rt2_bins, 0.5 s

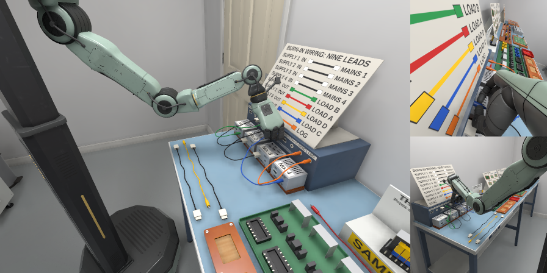R 489 -595 111, 35 -1 -94, -59 -78 -21, 0, tips 20 42 128, 24 67 131, 8 54 76, -14 52 67. Base. Camera -209 -826 547, 64 55 -53, 63 -77 -4

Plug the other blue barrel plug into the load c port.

0 110 126 155 126 128 112 228 129 120 130 127 138 128 128 127 134 128 126 133 128 128 128
